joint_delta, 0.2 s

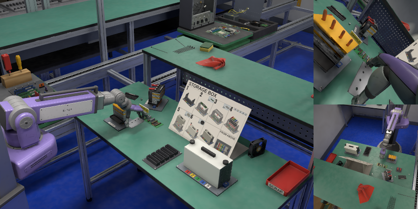R joints 19 79 21 -1 -43 -10, 622 -186 67, -3 -11 -99, 98 -19 -1, 93, tips 15 -9 122, 21 101 120, 4 103 123, -14 117 114, -32 109 93. Torso joints 662. Base. Camera -689 -1171 1165, 72 46 -52, 54 -84 0

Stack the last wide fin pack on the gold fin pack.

R502549495553449410488t500510502i500494501m500498500r500500500l500500500
